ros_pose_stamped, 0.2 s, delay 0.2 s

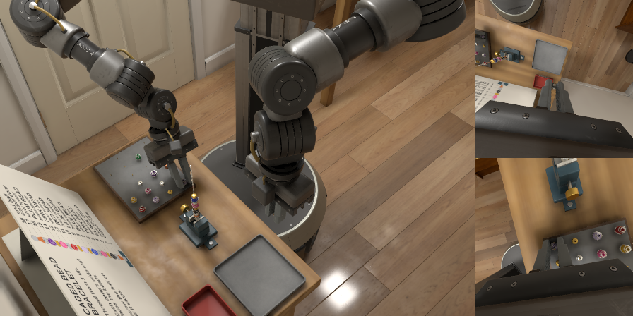R 459 0 29, 19 36 -91, 88 -47 0, 15. L 609 281 278, 0 -1 -100, 40 92 0, 11. Base. Camera 1091 430 1045, -57 -26 -78, -41 91 0
right_pose: {position: {x: 0.4590, y: 0.0000, z: 0.0293}, orientation: {x: -0.838, y: -0.504, z: -0.179, w: 0.108}}
right_gripper: {position: 0.0146}
left_pose: {position: {x: 0.6091, y: 0.2809, z: 0.2776}, orientation: {x: 0.205, y: 0.979, z: -0.003, w: 0.001}}
left_gripper: {position: 0.0105}
base: {forward: 0.0000, left: 0.0000, turn_left: 0.000}

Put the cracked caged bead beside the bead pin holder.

right_pose: {position: {x: 0.4593, y: 0.0000, z: 0.0283}, orientation: {x: -0.838, y: -0.504, z: -0.179, w: 0.108}}
right_gripper: {position: 0.0246}
left_pose: {position: {x: 0.6094, y: 0.2811, z: 0.2773}, orientation: {x: 0.205, y: 0.979, z: -0.003, w: 0.000}}
left_gripper: {position: 0.0004}
